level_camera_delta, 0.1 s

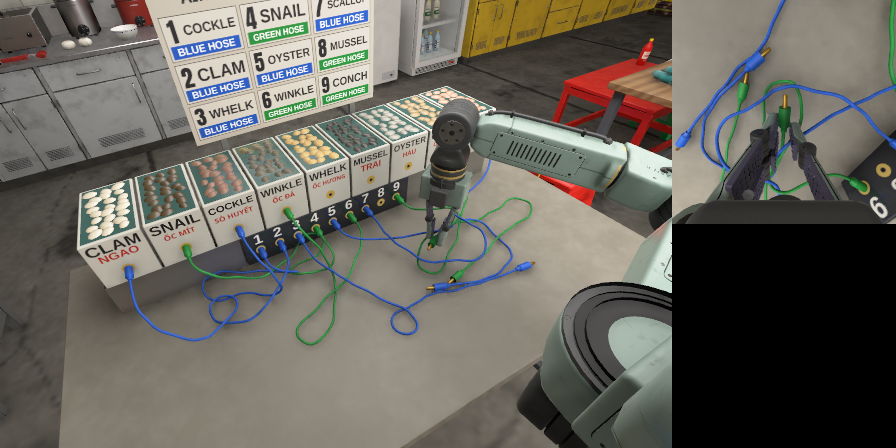R 183 536 560, -1 100 -3, -87 0 49, 14. Base. Camera 608, -4 67 75, 100 6 0

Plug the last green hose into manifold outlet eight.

R500500500500500500486 B500500500
